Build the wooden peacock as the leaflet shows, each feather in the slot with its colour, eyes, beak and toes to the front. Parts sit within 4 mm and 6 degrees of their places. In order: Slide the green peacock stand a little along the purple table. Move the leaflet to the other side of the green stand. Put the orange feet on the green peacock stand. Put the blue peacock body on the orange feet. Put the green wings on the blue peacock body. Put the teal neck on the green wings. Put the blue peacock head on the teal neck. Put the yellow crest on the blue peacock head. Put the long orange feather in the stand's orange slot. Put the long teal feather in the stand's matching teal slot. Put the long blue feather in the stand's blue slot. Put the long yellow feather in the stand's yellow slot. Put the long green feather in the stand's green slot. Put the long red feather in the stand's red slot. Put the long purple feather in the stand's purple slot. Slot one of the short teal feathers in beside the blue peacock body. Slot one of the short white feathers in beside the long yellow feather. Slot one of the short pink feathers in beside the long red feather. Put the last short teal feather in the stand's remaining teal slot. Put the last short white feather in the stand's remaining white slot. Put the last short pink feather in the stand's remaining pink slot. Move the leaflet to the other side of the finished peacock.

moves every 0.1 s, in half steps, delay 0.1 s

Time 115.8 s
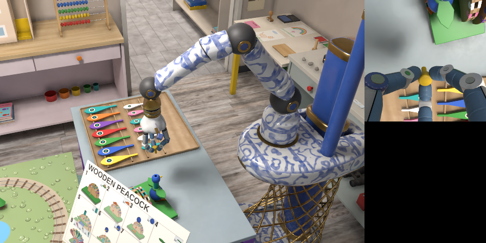C538 R474737510501600496401502514014t500485646i512507646m487507646e543634525

R511486402500474512500
R509492426500478510500
R504500456500488506500
R502508480
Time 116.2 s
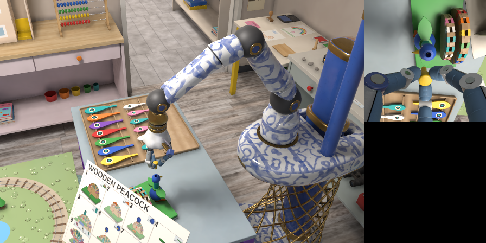C538 R476735490493600497400493495014t500485646i512507646m487507646e546633519

R500508494
R500506500498500500500
hold
hold
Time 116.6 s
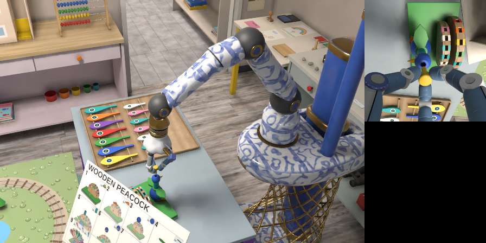C538 R476736488493600496400493495014t500485646i512507646m487507646e546634519

hold
R500502500i495496497m506495496
R500506500
R500510500
R500514502
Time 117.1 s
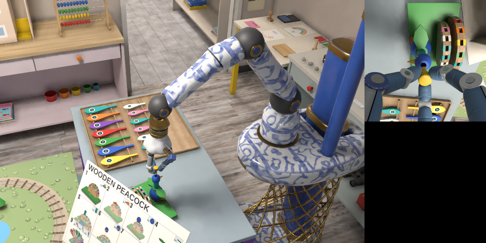C538 R476737488493600496400493495014t500485646i513506646m487507646e545634518

R500518502i494497497m505497497
R500520500
R500516500
R500512500
